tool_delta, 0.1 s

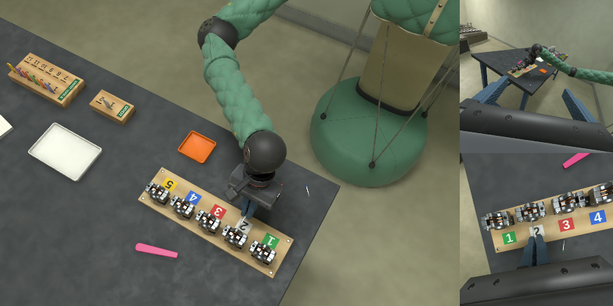R 5 984 359, -18 94 -29, -85 0 53, 4. L 557 739 389, -98 20 8, 7 -5 100, 110. Camera 1056, -3 88 47, 100 4 0

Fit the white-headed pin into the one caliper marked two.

R503501500500500500496 L500500500500500500500
